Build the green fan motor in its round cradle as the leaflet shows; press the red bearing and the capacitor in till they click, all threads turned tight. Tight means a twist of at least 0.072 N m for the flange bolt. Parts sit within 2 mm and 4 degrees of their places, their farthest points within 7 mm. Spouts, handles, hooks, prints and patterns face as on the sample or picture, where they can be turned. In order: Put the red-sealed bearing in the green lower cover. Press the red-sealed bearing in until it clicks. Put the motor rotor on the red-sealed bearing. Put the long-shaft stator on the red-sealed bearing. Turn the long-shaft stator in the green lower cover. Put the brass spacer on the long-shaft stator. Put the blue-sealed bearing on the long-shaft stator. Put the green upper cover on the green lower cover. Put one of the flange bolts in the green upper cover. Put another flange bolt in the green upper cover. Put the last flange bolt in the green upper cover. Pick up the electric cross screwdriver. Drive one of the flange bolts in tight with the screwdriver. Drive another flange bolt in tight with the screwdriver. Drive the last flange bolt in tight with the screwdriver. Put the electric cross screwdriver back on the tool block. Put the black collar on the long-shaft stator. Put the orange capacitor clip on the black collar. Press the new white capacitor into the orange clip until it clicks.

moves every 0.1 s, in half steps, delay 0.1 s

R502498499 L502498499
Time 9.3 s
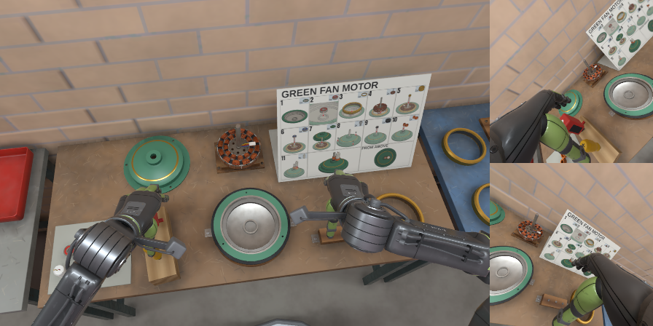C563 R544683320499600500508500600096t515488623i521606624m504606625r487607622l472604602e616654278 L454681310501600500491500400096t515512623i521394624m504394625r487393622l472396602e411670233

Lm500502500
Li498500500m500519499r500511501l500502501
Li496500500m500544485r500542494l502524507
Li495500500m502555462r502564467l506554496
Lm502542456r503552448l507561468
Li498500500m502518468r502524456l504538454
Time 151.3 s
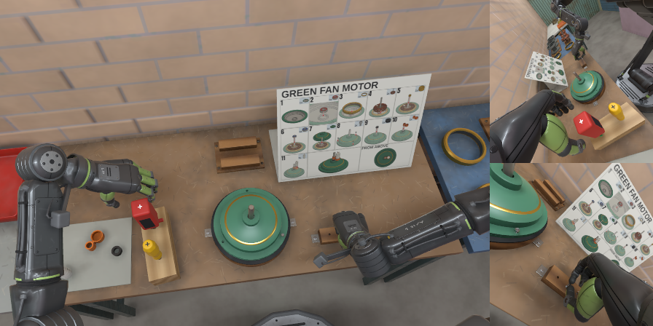C563 R561739319512599502482500598000t518535607i519554608m507544566r490541559l479541553e629659314 L435689326500600500404500474062t515492625i521415626m504415625r488414622l473412610e418664254

R421474436500484500500e409508522
R418478441500484500500e406514516
R412480452500484500500e402512510
R408482461500484500500e402504505
R402482471499484502500e408500499
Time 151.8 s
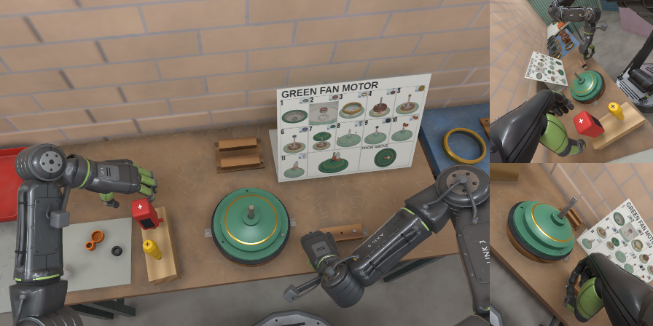C563 R538733304512599504468500595000t518535607i519554608m507544566r490541559l479541553e605662319 L435689326500600500404500474062t515492625i521415626m504415625r488414622l473412610e418664254

R400482484499484502500e415496494
R400484497500484500500
R399484508502484501500e437512487
R399486520501482503500e456540484
R403490530499482502500e463554481
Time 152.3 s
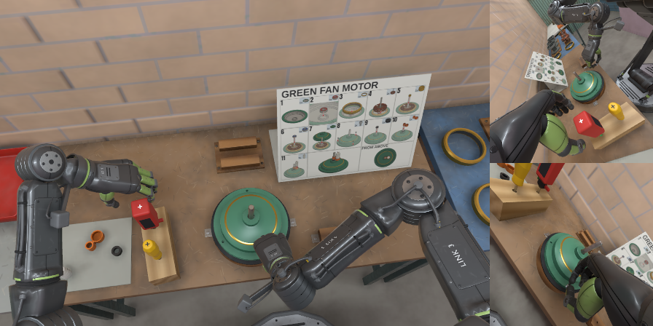C563 R510729303511599506454500589000t518535607i519554608m507544566r490541559l479541553e582662317 L435689326500600500404500474062t515492625i521415626m504415625r488414622l473412610e418664254

R410494543499484502500e467564476
R413496549501484503500e465562473
R427504550502486501500e467554472
R443512545502488501500e474546473
R466522530501492503500e483534480
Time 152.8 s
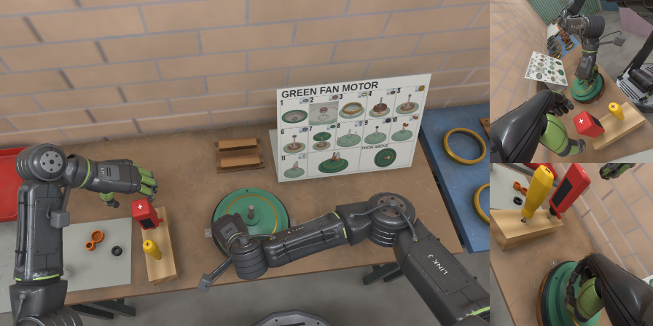C563 R487728315511599506442501581000t518535607i519554608m507544566r490541559l479541553e573677310 L435689326500600500404500474062t515492625i521415626m504415625r488414622l473412610e418665254

R488528514
R501524503
R504516500
R504508500502500501500
hold
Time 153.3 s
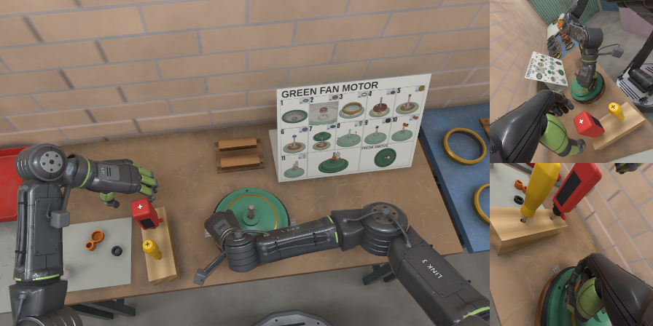C563 R484734318510599507440500580000t518535607i519554608m507544566r490541559l479541553e571682307 L435689326500600500404500474062t515492625i521415626m504415625r488414622l473412610e418665254

hold
R501510498
R499524497e498522487
R500524496e498528483
R502516496e498524486
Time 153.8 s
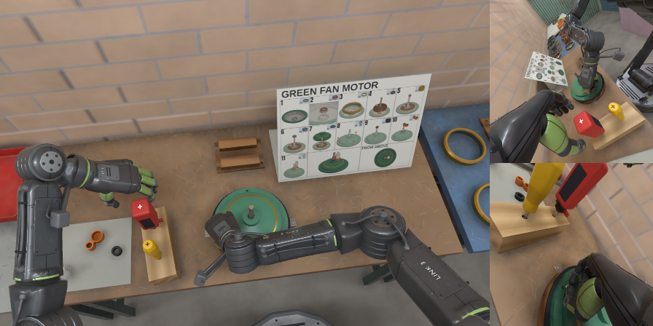C563 R483738318510599507440500580000t518535607i519554608m507544566r490541559l479541553e571685306 L435689326500600500404500474062t515492625i521415626m504415625r488414622l473412610e418664254

R503512499
R503510499
R503506499
R503506499
R503504499
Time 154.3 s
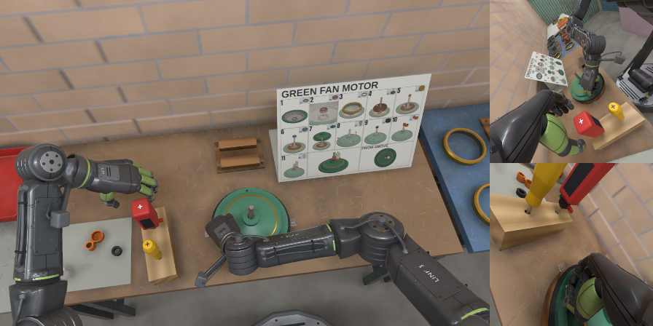C563 R483741318510599507440500580000t517535607i520552608m507544566r490541559l478541553e571688304 L435689326500600500404500474062t515492625i521415626m504415625r488414622l473412610e418664254

hold
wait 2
Rt500502499i499503501m500500502r500500501l501500501
Rt500497500i498510501m500500506r500500502l500500503
Rt500494501i498514502m500498505r501497504l501498505
Rt500494501i498513501m500498504r501498504
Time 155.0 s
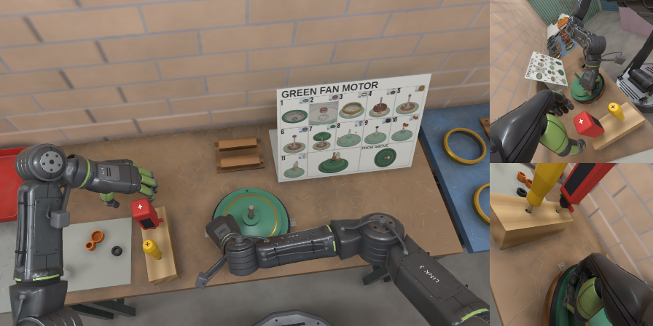C563 R483742318509599507440500580000t517535607i519553607m507544568r490541560l479541554e571689304 L435689326500600500404500474062t515492625i521415626m504415625r488414622l473412610e418664254

Rt500496499i499506500m499500502
Rt500499499m499501503r500500502l500500502
hold
Rr499501501
Rr500501501
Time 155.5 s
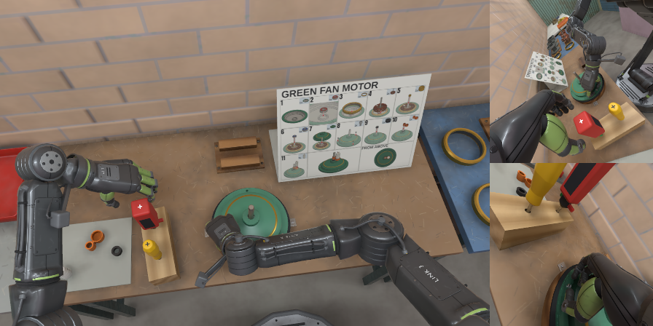C563 R483742318510599507440500580010t517529606i518565608m506543574r490540565l479539559e571689304 L435689326500600500404500474062t515492625i521415626m504415625r488414622l473412610e418664254

Rr500501501
hold
R503494499
R503478499500498500500
R504458497500496500500
R510434494499488502500
R523416491499478502500
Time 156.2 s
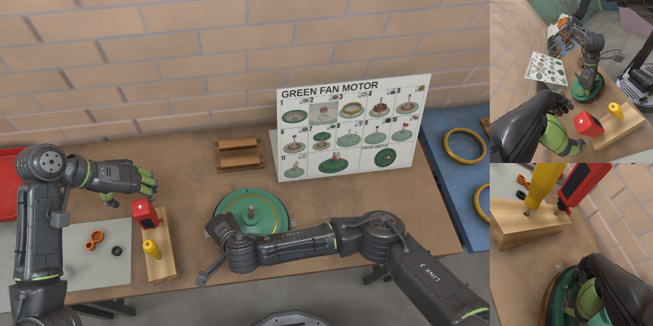C563 R483738318510599507439500579010t517529606i518565608m506543574r490540566l479539560e571687305 L435689326500600500404500474062t515492625i521415626m504415625r488414622l473412610e418664254

R549416485499472502500e555460538
R571426476496470503500e578468536
R593450474496470503500e599484527
R608474475496470503500e616496516
R614494481495468502500e626498505
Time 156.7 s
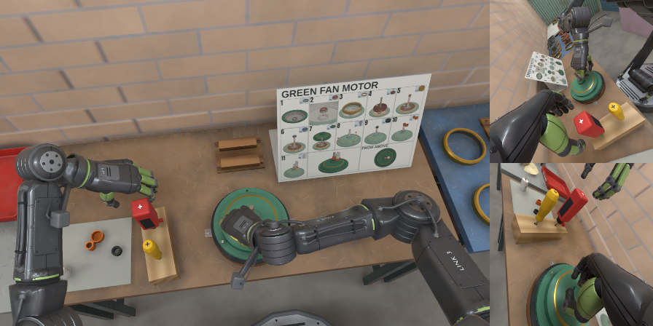C563 R498719313505600508421499562010t517529606i518565608m506543574r490540566l479539560e589680314 L435689326500600500404500474062t515492625i521415626m504415625r488414622l473412610e418664254

R616508486496468500500e633496493
R612518493496470500500e632492481
R611524499495470502500
R612530507493468501500
R611530513494468499500
